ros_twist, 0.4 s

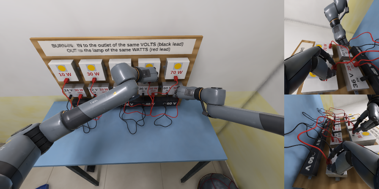R 652 -194 188, 67 6 -74, 11 98 18, 4, tips 15 33 123, 25 60 125, 6 45 63, -14 43 56. L 637 -19 312, 67 1 -74, -21 96 -18, 3, tips 15 -32 124, 25 -60 125, 6 -45 63, -14 -43 56. Base. Camera 131 2 726, 70 2 -72, 3 -100 0

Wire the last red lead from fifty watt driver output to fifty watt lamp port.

right_twist: {linear: {x: 0.005, y: -0.001, z: 0.002}, angular: {x: 0.11, y: 0.03, z: 0.00}}
right_gripper: {position: 0.000}
right_thumb: {thumb_x: 0.000, thumb_y: 0.000, thumb_z: 0.000}
right_index: {index_x: 0.000, index_y: 0.000, index_z: 0.000}
right_middle: {middle_x: 0.000, middle_y: 0.000, middle_z: 0.000}
right_ring: {ring_x: 0.000, ring_y: 0.000, ring_z: 0.000}
left_twist: {linear: {x: 0.011, y: -0.001, z: -0.003}, angular: {x: -0.09, y: 0.02, z: 0.02}}
left_gripper: {position: 0.000}
left_thumb: {thumb_x: 0.000, thumb_y: 0.000, thumb_z: 0.000}
left_index: {index_x: 0.000, index_y: 0.000, index_z: 0.000}
left_middle: {middle_x: 0.000, middle_y: 0.000, middle_z: 0.000}
left_ring: {ring_x: 0.000, ring_y: 0.000, ring_z: 0.000}
cmd_vel: {linear: {x: 0.000, y: 0.000}, angular: {z: 0.000}}
